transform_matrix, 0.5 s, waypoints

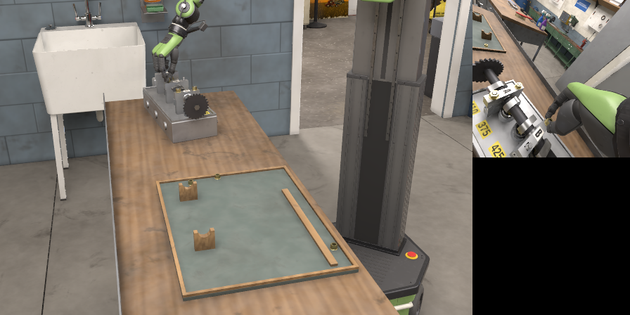R 421 -582 1019, 1 0 -100, 95 -31 1, 0, tips 8 37 125, 21 57 126, 7 44 70, -11 42 62. Base. Camera 1857 467 1562, -79 -44 -43, -48 88 -1
matrix: 0.313 0.950 0.009 0.421 0.950 -0.313 0.003 -0.582 0.006 0.008 -1.000 1.019; gripper: 0.000; thumb: 0.008 0.037 0.125; index: 0.021 0.057 0.126; middle: 0.007 0.044 0.070; ring: -0.011 0.042 0.062
base: 0.000 0.000 0.000

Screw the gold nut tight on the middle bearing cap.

matrix: 0.314 0.949 0.007 0.421 0.949 -0.314 0.003 -0.582 0.005 0.006 -1.000 1.019; thumb: 0.016 0.036 0.124; index: 0.016 0.059 0.126
